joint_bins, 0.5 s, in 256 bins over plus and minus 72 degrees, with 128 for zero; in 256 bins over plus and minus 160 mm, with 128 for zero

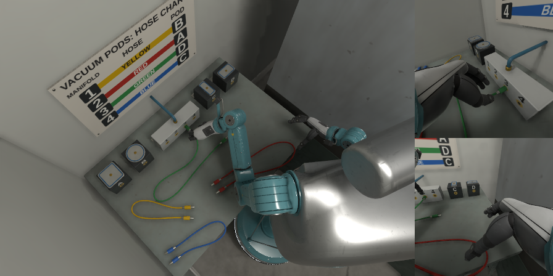R joints -4 9 -32 134 12 -72 46, 323 14 131, -6 63 -77, 100 8 -1, 96, tips 15 -12 123, 21 106 124, 4 106 125. L joints 10 1 7 115 -45 -107 109, 393 422 103, 43 25 -87, 56 -83 4, 25, tips 15 -27 125, 24 -67 126, 7 -67 125. Torso joints 398. Base. Camera -52 426 1181, 35 -4 -94, -10 -100 1

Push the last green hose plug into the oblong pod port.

128 128 128 128 128 128 128 255 128 128 128 128 128 128 128 128 128 103 145 112 150 141 144 101 67 128 128 128 128 128 128 128 128 128 128 128 128 128
